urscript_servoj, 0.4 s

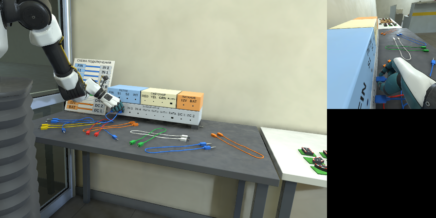R joints 26 20 53 -32 -89 154, 438 -579 65, 32 -53 -79, -85 -52 0, 5, tips 10 34 123, 16 63 126, 7 45 62, -10 44 55, -22 42 50. Torso joints 417. Base. Camera -864 -239 395, 88 -42 -23, -42 -91 6
servoj([0.4558, 0.3550, 0.9179, -0.5626, -1.5601, 2.6932])
rq_move(241)
set_thumb([0.010, 0.034, 0.123])
set_index([0.016, 0.063, 0.126])
set_middle([0.007, 0.045, 0.062])
set_ring([-0.010, 0.044, 0.055])
set_little([-0.022, 0.042, 0.050])
set_torso([0.417])
set_base([0.000, 0.000, 0.0000])

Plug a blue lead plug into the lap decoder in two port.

servoj([0.4561, 0.3546, 0.9182, -0.5630, -1.5612, 2.6942])
rq_move(209)
set_thumb([0.014, 0.025, 0.124])
set_index([0.015, 0.069, 0.126])
set_middle([0.006, 0.044, 0.071])
set_ring([-0.010, 0.041, 0.062])
set_little([-0.021, 0.039, 0.057])
